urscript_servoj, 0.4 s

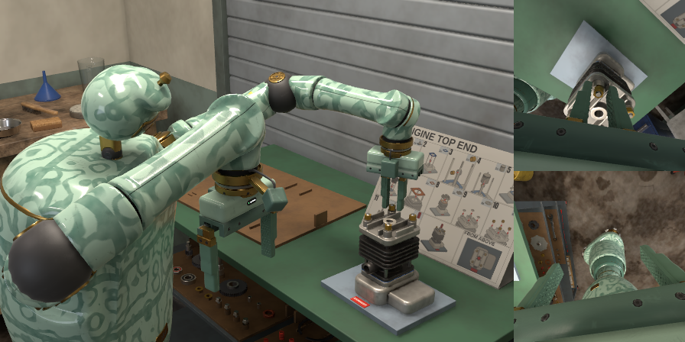R joints 145 49 -99 107 -103 133 -142, 400 -231 345, 0 0 -100, -44 -90 0, 110. L joints 129 40 -119 73 147 -106 135, 584 317 208, 0 0 -100, 97 -26 0, 22. Torso joints 277. Base. Camera 647 -1035 833, -24 89 -38, 97 25 -3
servoj([2.5263, 0.8567, -1.7199, 1.8741, -1.8039, 2.3274, -2.4803]) # right
rq_move(0) # right
servoj([2.2499, 0.6968, -2.0806, 1.2725, 2.5671, -1.8523, 2.3625]) # left
rq_move(204) # left
set_torso([0.277])
set_base([0.000, 0.000, 0.0000])

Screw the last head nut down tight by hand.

servoj([2.2049, 0.7134, -1.9969, 1.2721, 2.5408, -1.9040, 2.0805]) # left
rq_move(249) # left
